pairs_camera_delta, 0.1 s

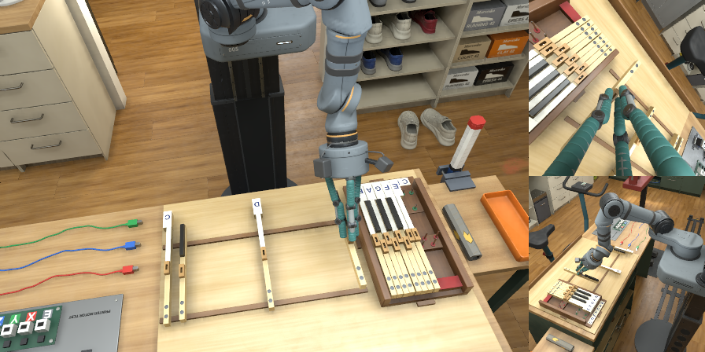R 188 124 860, 13 96 25, 6 24 -97, 15. Camera 893, -7 -63 -77

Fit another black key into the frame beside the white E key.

position x=+51 y=-6 z=-1 rotation rx=-0.5 ry=-0.1 rz=-0.2 grip=-4
